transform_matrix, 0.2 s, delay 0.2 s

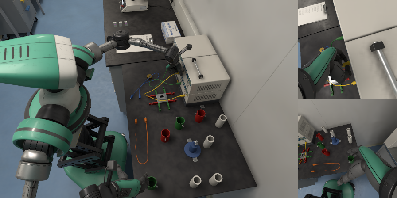R 389 -272 268, -11 67 -73, 94 -16 -29, 96, tips 15 -12 123, 21 106 124, 4 106 125, -13 107 122, -28 104 102. L 592 346 155, 47 -26 -85, 32 -84 43, 0, tips 17 -36 105, 18 -57 108, 6 -45 62, -10 -43 56, -22 -42 51. Base. Camera 474 -457 1016, -6 58 -82, 100 9 -1
right matrix: 0.315 0.942 -0.113 0.389 0.721 -0.160 0.674 -0.272 0.617 -0.294 -0.730 0.268; gripper: 0.096; thumb: 0.015 -0.012 0.123; index: 0.021 0.106 0.124; middle: 0.004 0.106 0.125; ring: -0.013 0.107 0.122; little: -0.028 0.104 0.102
left matrix: 0.823 0.322 0.468 0.592 0.475 -0.842 -0.255 0.346 0.312 0.432 -0.846 0.155; gripper: 0.000; thumb: 0.017 -0.036 0.105; index: 0.018 -0.057 0.108; middle: 0.006 -0.045 0.062; ring: -0.010 -0.043 0.056; little: -0.022 -0.042 0.051
base: 0.000 0.000 0.000

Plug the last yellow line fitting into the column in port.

right matrix: 0.315 0.942 -0.114 0.389 0.722 -0.160 0.673 -0.272 0.616 -0.294 -0.731 0.268
left matrix: 0.824 0.337 0.455 0.601 0.482 -0.839 -0.252 0.350 0.297 0.428 -0.854 0.155; thumb: 0.023 -0.062 0.086; index: 0.025 -0.031 0.087; ring: -0.011 -0.044 0.055
